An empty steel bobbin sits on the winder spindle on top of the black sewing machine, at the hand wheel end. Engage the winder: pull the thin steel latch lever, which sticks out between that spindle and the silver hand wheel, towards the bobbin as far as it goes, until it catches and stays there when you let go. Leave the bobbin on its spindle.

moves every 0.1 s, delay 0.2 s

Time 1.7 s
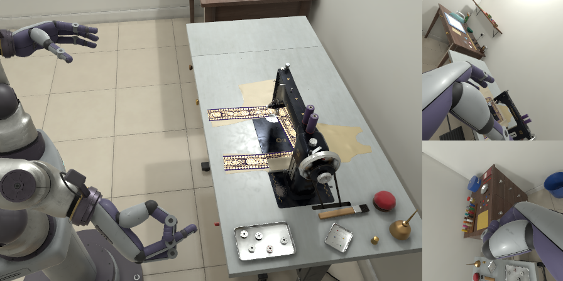C549 R491644327591517537526546415000t534559594i523560639m506541607r489538603 L422634442595520476478489403105t517512636i528385637m505384638r482384634

R503502504497499500500t498498498i500497499m500499498
R509505509493498500500t498498499i500496499
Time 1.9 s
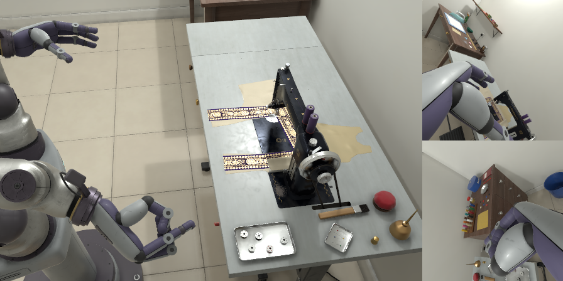C549 R491644327591517537526546415000t526551591i523556639m506537601r489533595 L422634442595520476478489403105t517512636i528385637m506384638r482384634

R516507515489497501500
R520508520485496501500
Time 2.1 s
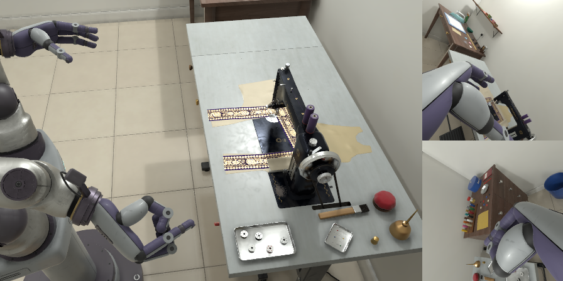C549 R491644327591518537526546415000t525550589i523556638m506536599r489531591 L422634442595520476478489403105t517512636i528385637m506384638r482384634

R522509523483495500500
R522509524483495499500
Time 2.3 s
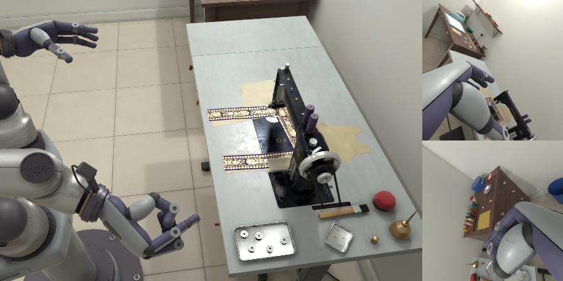C549 R494647331590522538528538412000t524549589i522552637m506536599r489530588 L422634442595520476478489403105t517512636i528385637m505384638r482384634

R523509524483495500500
R523509523483495500500
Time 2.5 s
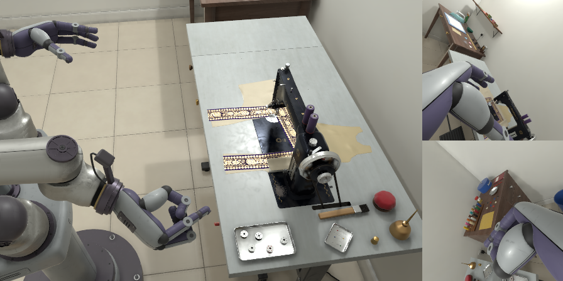C549 R499649336588527539532526409000t524548589i522552637m506536599r489530588 L422634442595520476478489403105t517512636i528385637m506384638r482384634

R522510523483495500500
R521510524483495500500
